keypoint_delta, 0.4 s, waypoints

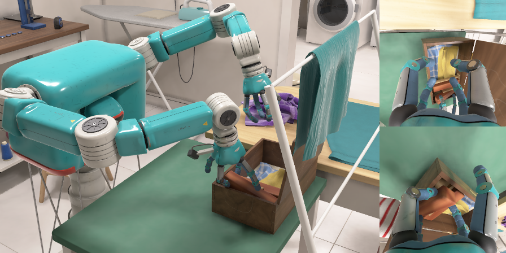R 102 635 996, 15 97 17, 58 -22 78, 35, tips 0 -23 121, 76 0 121, 0 26 123, -75 0 122. L 214 551 1200, 28 94 -20, 94 -24 23, 44, tips 0 29 123, 29 0 123, 0 -29 123, -29 0 123. Base. Camera 737, -1 44 90, 100 1 0

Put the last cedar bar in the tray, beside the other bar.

R500501500489503485510495513t500487502i514500492m500505499r486500492 L500500500504499501496501499t500501500i501500500m500500500r500500500 B500500500
